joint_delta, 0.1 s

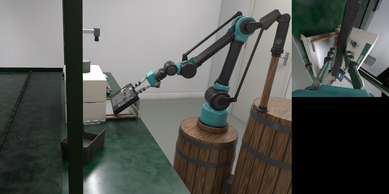R joints -49 -10 133 -4 37 -91, 558 345 198, 56 58 -60, 34 50 80, 24. Camera -478 1364 680, 64 -69 -34, -71 -69 8

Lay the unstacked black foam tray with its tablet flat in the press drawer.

R590532493621520337476
